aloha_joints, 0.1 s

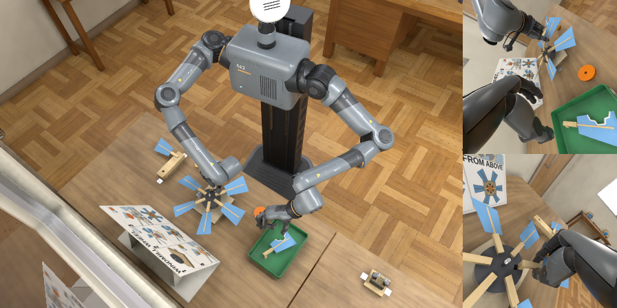R joints 86 25 -101 81 -96 100 -18, 448 -57 107, -6 -3 -100, -1 -100 4, 0, tips 16 34 123, 24 55 125, 6 45 64, -14 43 57. L joints 3 62 -10 119 81 -57 -62, 529 275 166, 40 4 -91, -16 99 -3, 63, tips 17 -8 124, 27 -86 125, 6 -87 124, -13 -40 67. Torso joints 679. Base. Camera 948 499 1397, -42 -36 -83, -52 85 -10
[0.058, 1.082, -0.173, 2.069, 1.414, -1.000, -1.082, 0.65, 0.017, -0.008, 0.124, 0.027, -0.086, 0.125, 0.006, -0.087, 0.124, -0.013, -0.040, 0.067, 1.493, 0.439, -1.759, 1.408, -1.670, 1.743, -0.309, 0.00, 0.016, 0.034, 0.123, 0.024, 0.055, 0.125, 0.006, 0.045, 0.064, -0.014, 0.043, 0.057, 0.679, 0.000, 0.000, 0.000]

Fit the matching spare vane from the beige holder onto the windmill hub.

[0.058, 1.082, -0.173, 2.068, 1.414, -1.000, -1.082, 0.65, 0.017, -0.007, 0.124, 0.027, -0.086, 0.124, 0.006, -0.087, 0.124, -0.013, -0.040, 0.067, 1.485, 0.433, -1.765, 1.396, -1.676, 1.736, -0.313, 0.00, 0.021, 0.048, 0.119, 0.023, 0.040, 0.119, 0.006, 0.045, 0.063, -0.013, 0.043, 0.057, 0.679, 0.000, 0.000, 0.000]
